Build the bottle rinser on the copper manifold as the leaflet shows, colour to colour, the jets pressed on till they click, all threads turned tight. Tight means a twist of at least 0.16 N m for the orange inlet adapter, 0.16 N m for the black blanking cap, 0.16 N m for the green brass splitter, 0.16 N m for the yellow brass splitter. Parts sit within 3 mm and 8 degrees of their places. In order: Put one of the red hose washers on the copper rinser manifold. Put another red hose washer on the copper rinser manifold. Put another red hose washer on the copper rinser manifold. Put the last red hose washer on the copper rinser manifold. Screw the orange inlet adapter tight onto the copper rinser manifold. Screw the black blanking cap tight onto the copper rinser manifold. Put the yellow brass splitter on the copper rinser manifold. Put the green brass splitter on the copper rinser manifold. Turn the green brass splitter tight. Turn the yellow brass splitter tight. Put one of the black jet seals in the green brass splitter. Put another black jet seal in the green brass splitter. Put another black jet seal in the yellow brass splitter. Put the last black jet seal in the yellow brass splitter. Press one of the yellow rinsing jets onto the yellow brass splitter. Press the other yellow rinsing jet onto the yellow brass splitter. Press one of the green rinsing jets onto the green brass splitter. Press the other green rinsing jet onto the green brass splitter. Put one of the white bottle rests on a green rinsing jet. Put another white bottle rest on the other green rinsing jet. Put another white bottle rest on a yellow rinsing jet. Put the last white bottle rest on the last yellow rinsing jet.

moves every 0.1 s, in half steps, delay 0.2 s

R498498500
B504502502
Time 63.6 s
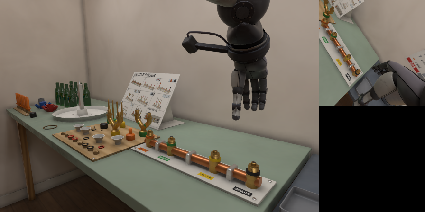C512 R540527351500600500559500581081t513490603i518589604m503590605r489590602e464448321

B513509505
B526517510
B537525515
B545530519
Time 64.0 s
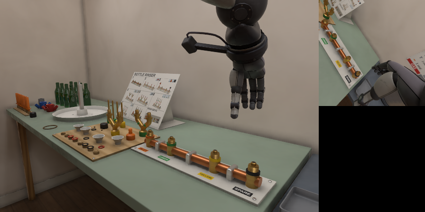C512 R540527356500600501558500581081t513490603i518589604m503590605r489590602e464448324

B549532520
B548531519
B542528517
B533522514
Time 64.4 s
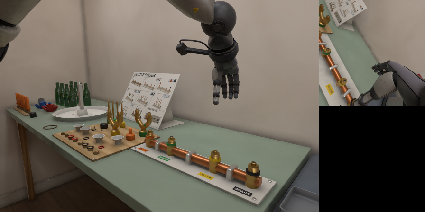C512 R540527391500600500554500584081t513490603i518589604m503590605r489590602e465448351

B522514509
B509506504
hold
hold
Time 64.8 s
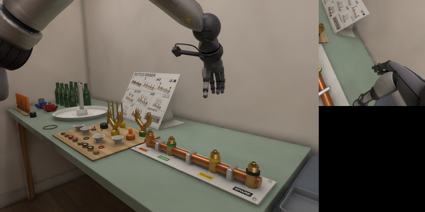C512 R539527412500600500551500586081t513490603i518589604m503590605r489590602e466448373

hold
hold
hold
hold
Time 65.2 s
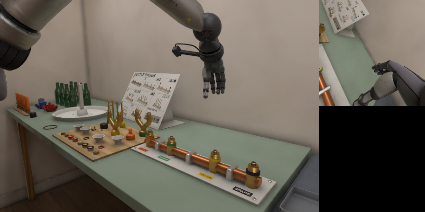C512 R539527411500600500551500586081t513490603i518589604m503590605r489590602e466448373

hold
hold
Ri499500500m500494500r500499500
Ri497500500m500472495r500483501
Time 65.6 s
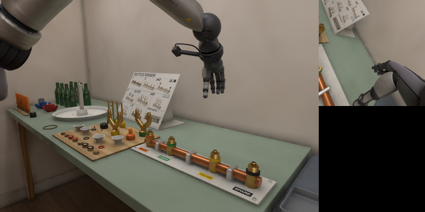C512 R539527411500600500551500586081t513490603i518589604m503590605r489590602e466448373

Ri496500500m501453477r501456489
Ri496500500m502457463r502447464
Rm502476466r502464455
Rm501492481r501487466
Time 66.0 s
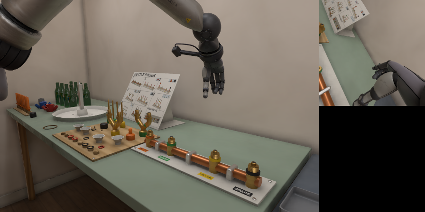C512 R539527411500600500551500586068t513490603i514589604m503551593r490558599e466448373

hold
Rm500499495r500500495
R494500502t500504501i500496501
R482506506500504500500t500509500i500490497
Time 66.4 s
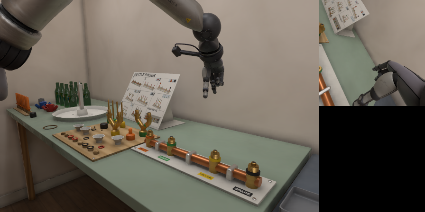C512 R539527411500600500551500586060t513489603i513588604m505536566r491534557e466448373

R464512511500508500500t500512496i500488492
R434524521500518500500t500513489i500490489
R410536529500526500500t500512487i500491488
R389544532500536500500t500511490i500490493
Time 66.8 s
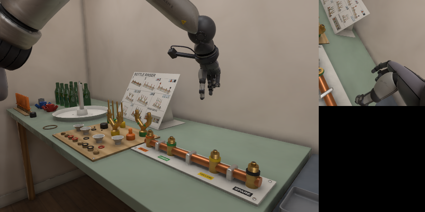C512 R535528412500600500553500585042t513501602i513574600m505536562r491534556e464447373

R383546534500542500500t500506497i500501500
R385544534500546500500t500505499i501495498m500500499r500500499
R389542532498546500500t501504499i501496499m500500501r501500500
R396540530498546500500t500506498i500496499m500500499r500500499e502502498
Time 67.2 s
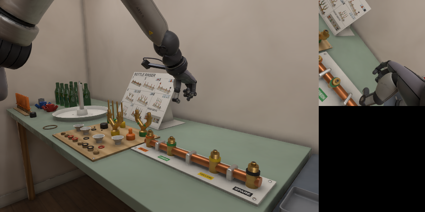C512 R516536418500600501571500570027t513512592i513568593m505536562r491534556e458440371

R400538528498546500500t501516495i501489496m500500498r500500498
R404538528500546500500t500499500i500497500m500501500r499500500
R406538529500548500500t501504499i502491497m500500499r500500499
R408538531500548500500t500493502i499505502m500500502r500500501
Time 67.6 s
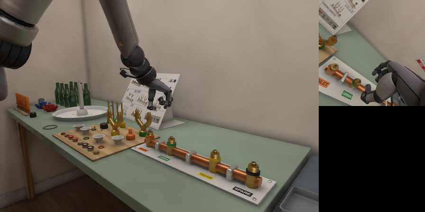C512 R497544424500600500588500547012t514523589i514558590m505536561r492534554e458440371

R406538531500548500500
R406538529500546500500r500500501
R404540528500546500500
R404542530500546500500
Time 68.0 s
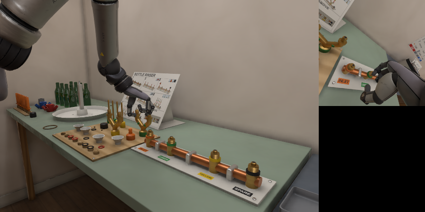C512 R481551429500600500598500519018t514518590i514561592m505536562r491534555e462444381

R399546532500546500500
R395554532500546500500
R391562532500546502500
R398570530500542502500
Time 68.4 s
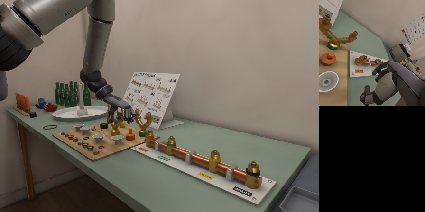C512 R464559435501600500599499490020t514517591i514562592m505537563r491534555e461451401

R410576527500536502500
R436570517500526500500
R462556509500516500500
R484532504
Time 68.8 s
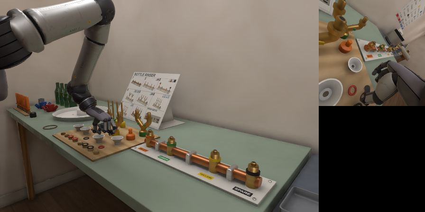C512 R446571440500600500594500465020t514517591i514562592m505537563r491534555e455464421

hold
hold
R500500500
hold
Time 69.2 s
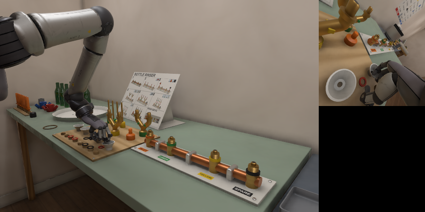C512 R443577441500600500592500461020t514517591i514562592m505537563r491534555e453471427

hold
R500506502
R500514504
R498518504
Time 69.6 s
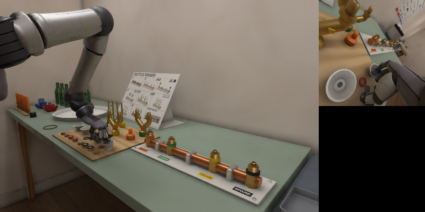C512 R443577441500600500592500461020t514517591i514562592m505537563r491534555e453471427

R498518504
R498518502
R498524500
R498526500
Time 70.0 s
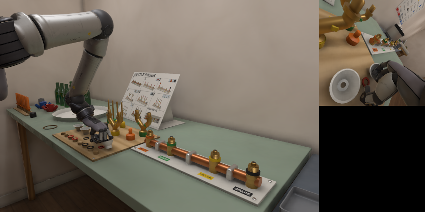C512 R444580442501600500592499461020t514517591i514563591m505537563r491534555e452473428

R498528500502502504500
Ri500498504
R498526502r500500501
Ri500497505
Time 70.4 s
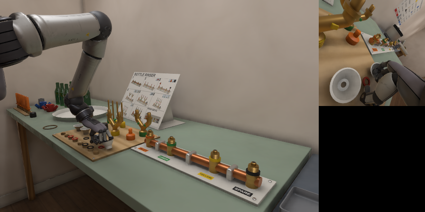C512 R444581441503600500592497460021t514517591i514564588m505537563r492534555e451475429

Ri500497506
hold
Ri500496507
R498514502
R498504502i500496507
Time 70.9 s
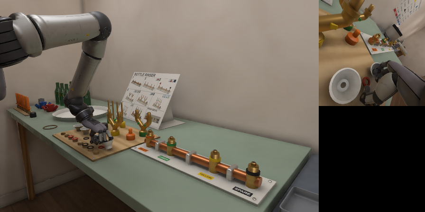C512 R444581441504600500591496460021t514516591i514564589m505537563r492533555e451475429

R498490502
R496480500
R496482500i500498502
R498486500i500500499
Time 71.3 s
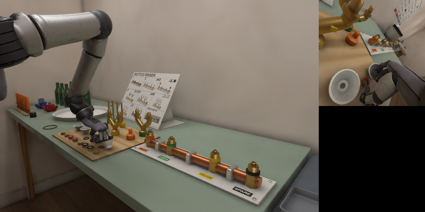C512 R444579442503600500592498460020t514516591i514562594m505537563r492534556e452473428

Ri500502496
hold
hold
Ri500501499
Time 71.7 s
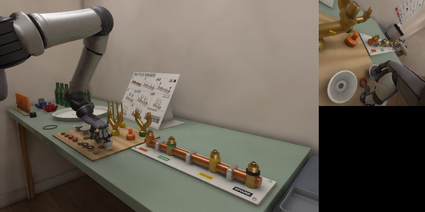C512 R444577442500600500592500460019t514517591i514561594m505537563r492534556e453471427

hold
hold
hold
R498498500500484500500t500501500i500499500
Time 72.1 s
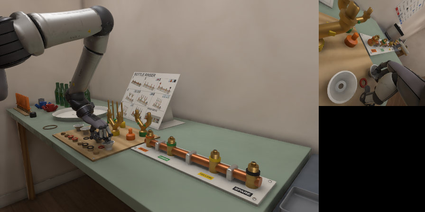C512 R444577442500600500592500460020t514517591i514562592m505537563r492534556e453471427

R498496500500464500500t500504499i500496499m500500499r500500499
R498494500500434500500t500501500i500499500m501500500
R500494502500412500500t500504499i500496499m500500499e492474496
R500494502500394500500t500500501i500501500m500500501
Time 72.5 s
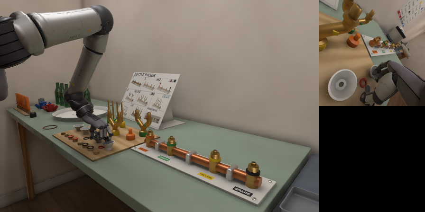C512 R444577442500600500595500468019t514518590i514561592m505537563r492534556e452470427

R500494502500386500500m499500500
R498498502500382500500t500499500i500501500
R498500502500382500500
R498502500500384500500
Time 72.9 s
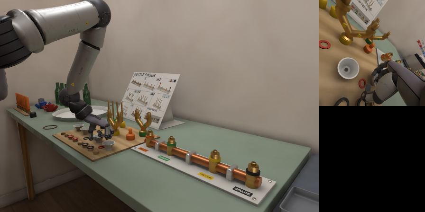C512 R444576442500600500596500528016t514519591i514560591m505537563r492534555e451465425

R498504500500392500500m501500500
R498504500502412500500
R498504500502436500500
R498502500502464500500e520502478
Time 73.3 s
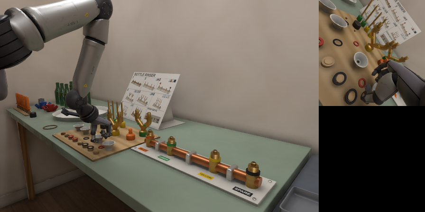C512 R444576442500600499554500584017t514519590i514560591m505537562r492534555e454462421

R498500500500484500500
hold
hold
hold
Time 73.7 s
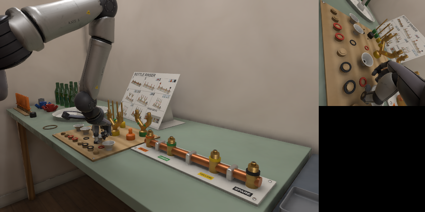C512 R444577442500600500527500596017t514519590i514560591m506537562r492534555e458462417

hold
hold
R496498502
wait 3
R496512500
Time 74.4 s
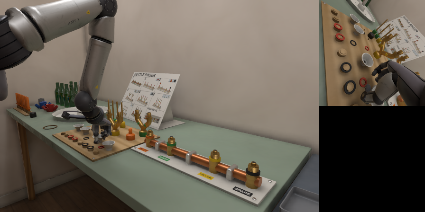C512 R444577443500600500527500596017t514519590i514560591m506537562r492534555e458462417

R496524500
R496530500
R498528500
R498522500
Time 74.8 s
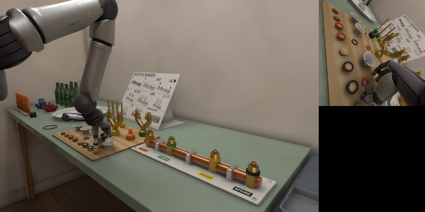C512 R443580442500600500527500596017t514519590i514560591m506537562r492534555e458464418

R498516500
hold
hold
Ri500501501
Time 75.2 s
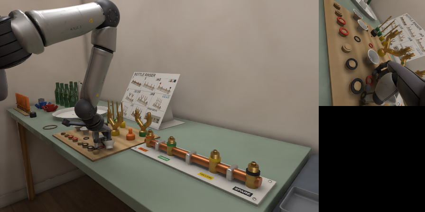C512 R443583443500600500527500596017t514519590i514560590m506537562r492534555e459468420

hold
Rt501499501i500501502
Rt501504501i500497502
R498500500i500496501
R496498498t500505500i500496501
Ri500495500
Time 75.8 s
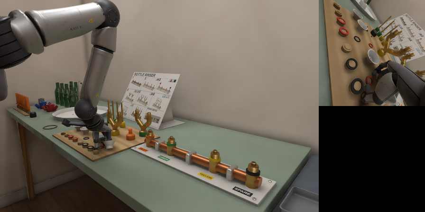C512 R444583443500600500527499596016t514519591i514559591m506537562r492534555e459469420

Ri500495500
R498500500t500499500i500499500
Rt500500499i500498499m500500499
Rt500501499i500498499m500500497r500500498
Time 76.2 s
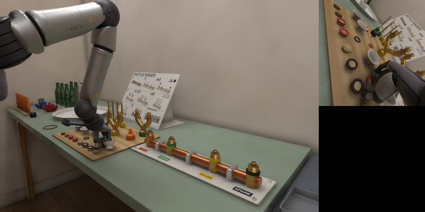C512 R443583443500600500527500596010t514523591i514555592m506537562r492534555e459468420

Rt501503499i501496499
Rm500500497r500500497
Rm500500497
Rr500500498
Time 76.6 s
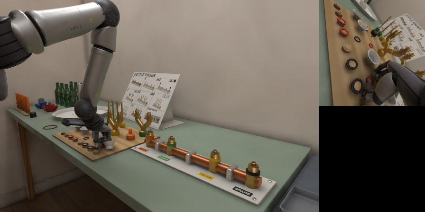C512 R443583443500600500527500596011t514522591i515555591m506537560r492534554e459468420

Rm500500498r500501498
hold
hold
hold
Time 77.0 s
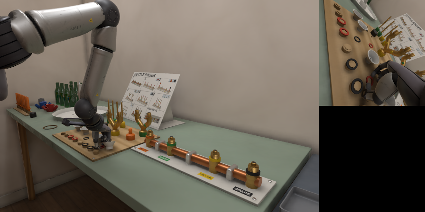C512 R443583443500600500527500596010t514523591i515554592m506537557r492534551e459468420

R498492500
R498484500
R498478500
R498474500
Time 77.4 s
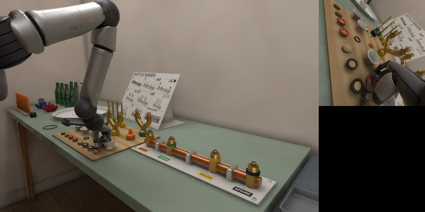C512 R443583442500600500527500596010t515523591i515554592m506537556r492535550e459468419

R498466500
R504458500
R522452494500506500500
R546452487500512502500
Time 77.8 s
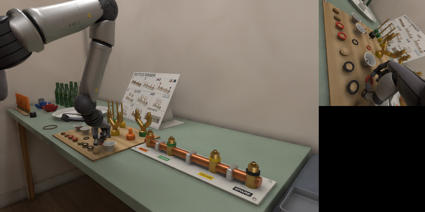C512 R443578442500600500527500596010t515523591i515554592m506537556r492535550e458463418

R578456477500520502500
R604462470502528502500
R621468464502534502500
R627472464502540502500
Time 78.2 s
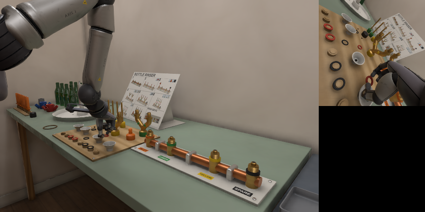C512 R451570441499600500533500594010t515523591i515554592m506537556r492535550e459454409

R629476464500542502500
R629478464500544502500
R627478464502542502500
R627480464502540500500i500497499m500500499r500500499
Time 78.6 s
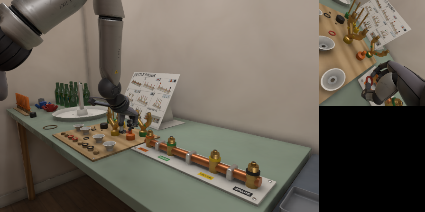C512 R473565434498600502554500584010t515523591i515554592m506537556r492535550e463450394

R625486464502536500500t500502499
R617492466500530500500m500500501r500500501
R590504473500522500500r500500501
R560514483500514500500
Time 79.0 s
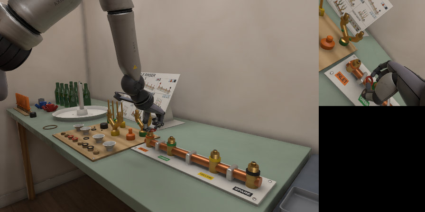C512 R496562428497600504573500568010t515523591i515554592m506537556r492535550e466450385

R530514490
R510506496500504498500
R500500500
hold
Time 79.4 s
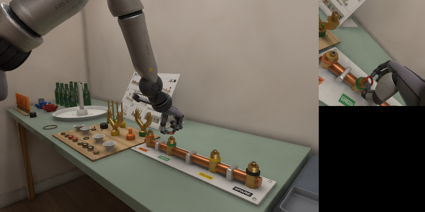C512 R509564424496600504580501560010t515523591i515554592m506537557r492535550e469454382

hold
R500502504500500506500
R500506506500500510500
R498508504
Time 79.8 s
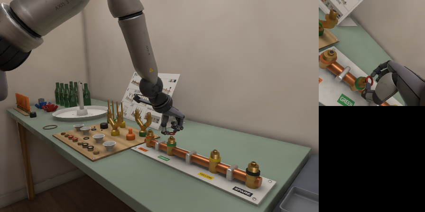C512 R510564424497600504580500560010t515523591i515554592m506537557r492535550e469454383

R498510502
R498510502500500502500
R498512502
R498512500
